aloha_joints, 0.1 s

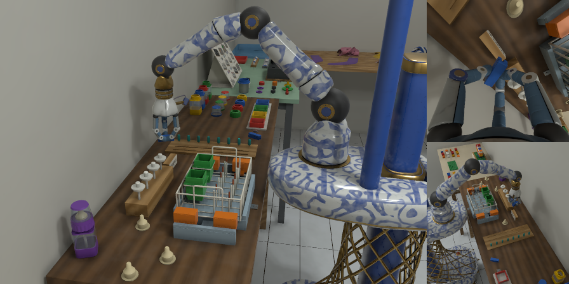R joints 12 41 15 83 -11 57 -110, 599 -20 131, 1 1 -100, -43 90 0, 10, tips 0 -19 145, 5 8 142, -5 8 142. Torso joints 584. Base. Camera 121 1182 686, 23 -88 -41, -97 -24 -1
[0.216, 0.716, 0.269, 1.447, -0.200, 0.993, -1.916, 0.07, 0.000, -0.019, 0.145, 0.005, 0.008, 0.142, -0.005, 0.008, 0.142, 0.584, 0.000, 0.000, 0.000]

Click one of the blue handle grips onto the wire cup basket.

[0.131, 0.606, 0.269, 1.611, -0.186, 0.948, -1.752, 0.22, 0.000, 0.015, 0.123, -0.024, -0.014, 0.111, 0.024, -0.015, 0.110, 0.584, 0.000, 0.000, 0.000]
